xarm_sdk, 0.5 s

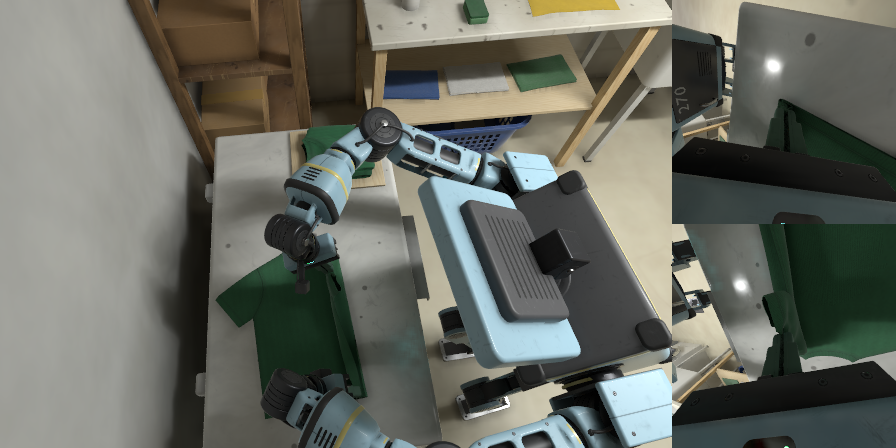R 524 -183 950, -33 0 -94, 94 -1 -33, 2. L 523 89 878, -64 1 -77, 77 -1 -64, 4. Base. Camera 565 239 1940, -8 -47 -88, -98 20 -3
right.set_servo_cartesian([524.2, -182.7, 949.9, -160.8, 0.2, 89.6])
right.set_gripper_position(19)
left.set_servo_cartesian([523.1, 89.3, 878.3, -140.1, -0.1, 89.4])
left.set_gripper_position(28)
base.move(0.0, 0.0, 0.0)

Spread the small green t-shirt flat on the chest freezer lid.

right.set_servo_cartesian([535.8, -182.7, 943.7, -160.4, 0.1, 89.5])
right.set_gripper_position(10)
left.set_servo_cartesian([522.7, 89.4, 879.1, -140.0, -0.2, 89.3])
left.set_gripper_position(9)
base.move(0.1, 0.0, 0.0)
